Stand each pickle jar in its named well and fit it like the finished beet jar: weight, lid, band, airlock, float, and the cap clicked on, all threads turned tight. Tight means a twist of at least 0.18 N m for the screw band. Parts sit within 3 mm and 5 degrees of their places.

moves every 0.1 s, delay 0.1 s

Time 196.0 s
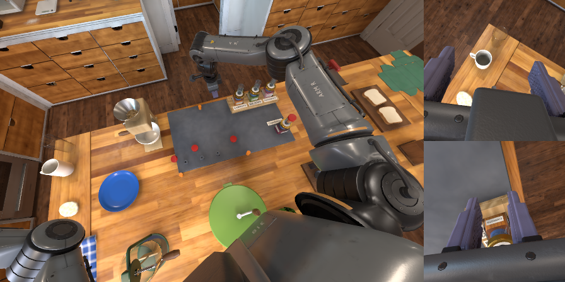C569 R499662382515598513487489599033e543568333 L321570263455570555577500564094e406598221 E461569

R457528494494519511500
R467526496495515508500
R481521498497508504500
R492513500499503502500
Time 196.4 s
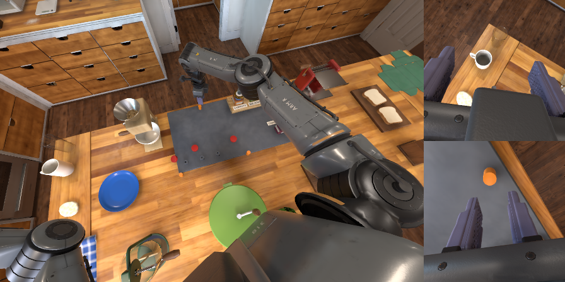C569 R480674379502600501516499599033e525580325 L321570263455571555577500564094e406598221 E461569

hold
hold
R500500501
hold
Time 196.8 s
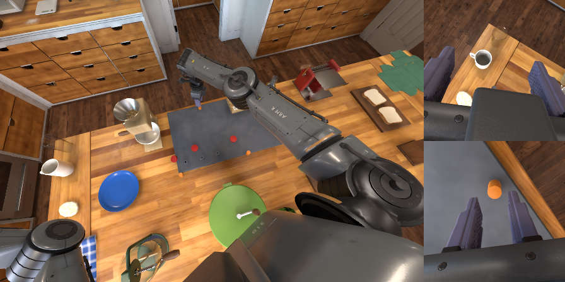C569 R478677379500600500519500598033e520584322 L321570263455571555577500564094e406598221 E461569

hold
R501504501
R500509500
R499516499
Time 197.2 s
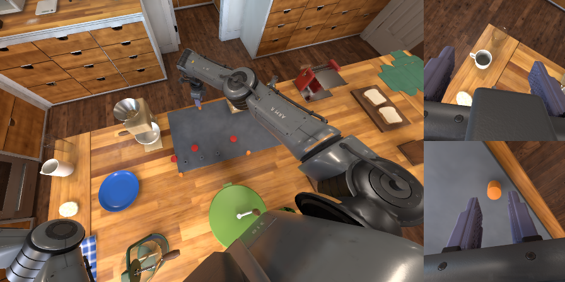C569 R478678379500600500519500598033e519585321 L321570263455570555577500564094e406598221 E461569

R499520500
R500517500
R500511501
R500505501
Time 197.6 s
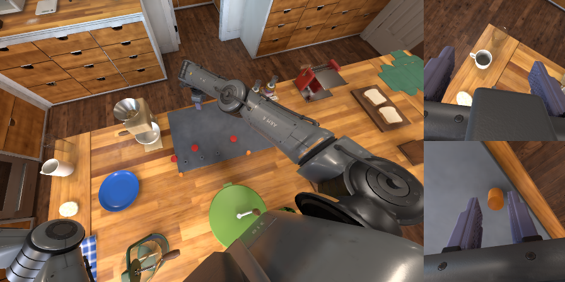C569 R478685378500600500518500598033e516591317 L321570263455571555577500564094e406598221 E461569

hold
hold
R500500500500500500483
hold
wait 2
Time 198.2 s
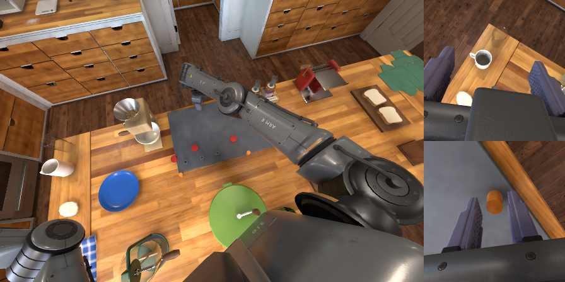C569 R478686378500600500519500598033e516592317 L321570263455571555577500564094e406598221 E461569

hold
hold
R500499500
R500493500500500500497e505491507
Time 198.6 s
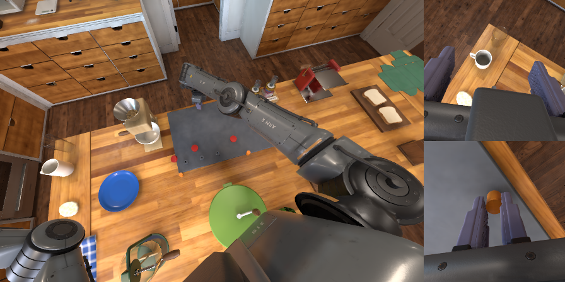C569 R478686378500600500519500598019e516591317 L321570263455571555577500564094e406598221 E461569

R503486501500501500500e514480516
R511475503500502500500e530470526
R519466503500503500500
R526462504500505500500
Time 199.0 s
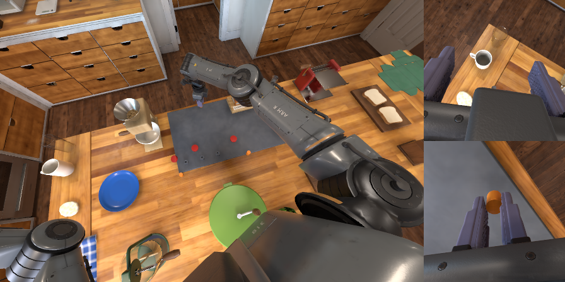C569 R482676379500600500521500598019e528579327 L321570263455570555577500564094e406598221 E461569

R533464505500506500500
R537468505500506500500
R539470505499506500500
R540471505499507500500
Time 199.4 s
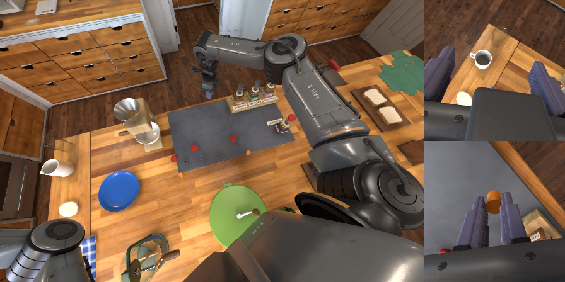C569 R496663381500600501529499596019e545570334 L321570263455571555577500564094e406598221 E461569

R540472506500507500500e539477503
R541473506499507500500e537478501
R541472506499507500500e534478498
R541474506500507499500e533481496
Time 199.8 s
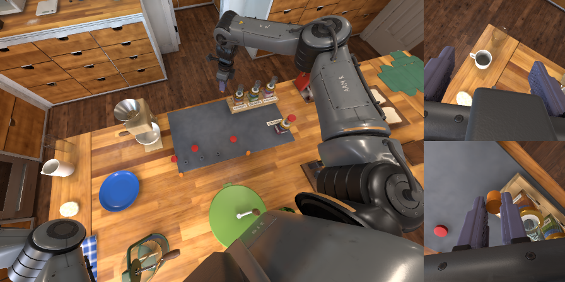C569 R514651384499600500540500592019e564562336 L321571263455570555577500564094e406599221 E461569

R541475506500507500500e532485495
R539480505499507500500e529492495
R534487504499506499500e524497495
R522497503500504499500e514500497
